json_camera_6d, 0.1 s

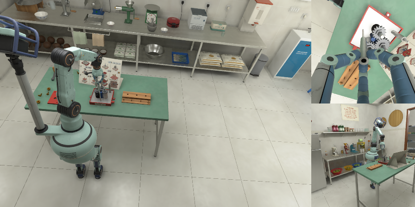R -490 -185 1703, -13 68 72, 2 -73 69, 12, tips 0 -14 146, 14 8 146, -11 7 146. Base. Camera 1437, 11 -68 -73
{"arm": {"position": [-0.490, -0.185, 1.703], "rotation": [-0.992, -0.103, -0.079, 0.020, -0.726, 0.687], "gripper": 0.012, "thumb": [0.000, -0.014, 0.146], "index": [0.014, 0.008, 0.146], "middle": [-0.011, 0.007, 0.146]}, "base": [0.000, 0.000, 0.000]}

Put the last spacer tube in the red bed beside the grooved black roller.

{"arm": {"position": [-0.490, -0.182, 1.707], "rotation": [-0.992, -0.102, -0.080, 0.019, -0.726, 0.687], "gripper": 0.000, "thumb": [0.001, -0.004, 0.141], "index": [0.000, 0.000, 0.138], "middle": [0.001, 0.000, 0.139]}, "base": [0.000, 0.000, 0.000]}
